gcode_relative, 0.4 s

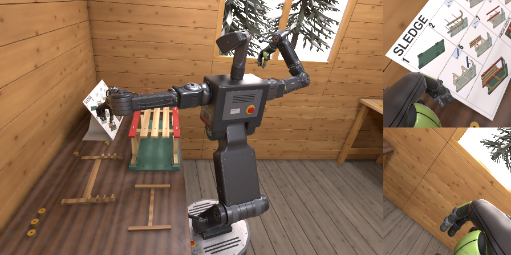R 359 -402 479, 0 0 -100, 98 -18 0, 34, tips 15 22 125, 24 71 126, 6 72 126, -10 40 66, -22 39 60. L 394 598 169, 1 0 -100, -76 -65 -1, 36, tips 15 -21 124, 24 -72 126, 6 -72 125, -10 -40 66, -21 -39 59. Base. Camera -917 617 831, 80 -35 -48, -36 -93 7

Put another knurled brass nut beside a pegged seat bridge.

T1 G91 G1 X0.4 Y0.1 Z-0.1 A0.0 B0.0 C0.0 S34.6
T2 G91 G1 X-3.2 Y14.8 Z-72.6 A-0.4 B-0.2 C9.8 S36.0
